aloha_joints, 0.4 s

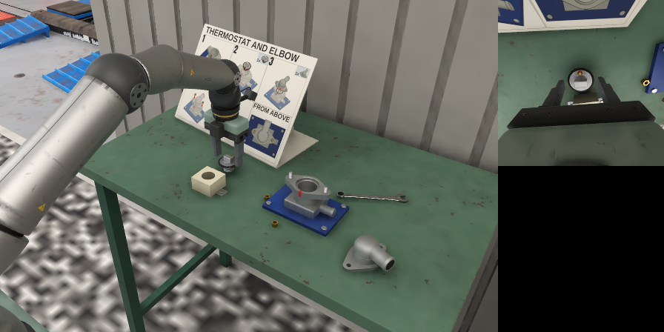R joints 0 57 11 58 -11 64 14, 723 62 49, 2 0 -100, -6 -100 0, 64. Torso joints 527. Base. Camera -43 -569 704, 66 49 -57, 59 -81 0
[-0.002, 1.002, 0.190, 1.020, -0.184, 1.111, 0.248, 0.58, 0.527, 0.000, 0.000, 0.000]

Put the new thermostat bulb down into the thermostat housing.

[-0.002, 1.019, 0.193, 0.988, -0.179, 1.152, 0.237, 0.58, 0.527, 0.000, 0.000, 0.000]
